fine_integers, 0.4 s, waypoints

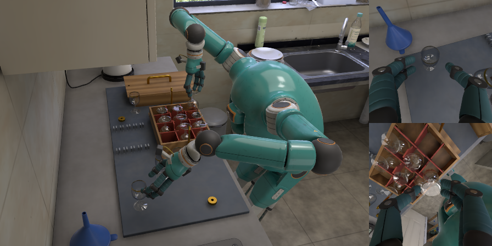R 334 -32 187, -1 0 -100, -70 -71 0, 39, tips 0 -28 145, 12 28 146, -12 28 147. L 576 373 118, 66 -23 -71, -34 -94 -1, 60, tips 0 39 145, 12 -38 146, -12 -38 146. Base. Camera 658 1084 828, -21 -80 -57, -97 24 2
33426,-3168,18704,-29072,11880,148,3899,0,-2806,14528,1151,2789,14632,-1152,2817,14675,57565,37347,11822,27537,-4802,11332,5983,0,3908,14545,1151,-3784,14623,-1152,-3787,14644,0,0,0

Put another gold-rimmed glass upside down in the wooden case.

33554,-3162,13951,-29144,11910,188,2445,0,-2411,14396,1151,2478,14569,-1152,2407,14597,60172,36496,9085,27541,-4783,11341,5137,0,3408,14545,1151,-3332,14623,-1151,-3335,14644,16,0,0
